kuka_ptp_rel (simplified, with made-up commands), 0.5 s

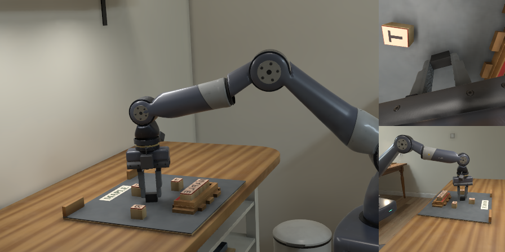R joints -24 59 42 1 79 82, 625 256 35, -1 1 -100, -85 -53 1, 31. Torso joints 385. Camera -229 1290 485, 56 -81 -20, -83 -56 -5

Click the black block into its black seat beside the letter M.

PTP_REL {A1 0.03, A2 -1.05, A3 -1.40, A4 -0.01, A5 2.45, A6 0.01}
GRIP(19.8)
